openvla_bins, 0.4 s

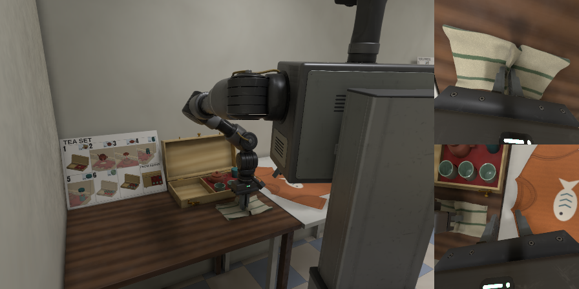R 276 132 1239, -38 71 59, 69 -21 69, 36. L 114 263 1164, -2 95 31, -89 12 -44, 9. Base. Camera 619, 2 -95 -31

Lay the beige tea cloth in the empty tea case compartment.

128 128 128 128 128 128 84 128 121 126 129 128 128 2 128 128 128
